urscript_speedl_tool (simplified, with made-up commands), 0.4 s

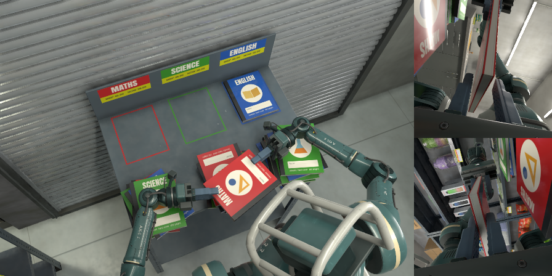R 182 1256 540, -79 1 -61, 1 100 0, 12. L 48 1255 429, 99 -1 10, -1 -100 0, 29. Base. Camera 2302, 2 90 45, 100 -2 0

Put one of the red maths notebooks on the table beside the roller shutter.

right: speedl(in_tool([-0.010, -0.004, -0.028, 0.05, 0.09, 0.01]), a=5)
right: rq_move(255)
left: speedl(in_tool([-0.006, -0.001, -0.087, -0.01, 0.09, 0.00]), a=5)
left: rq_move(172)
set_base([0.000, 0.000, 0.000])
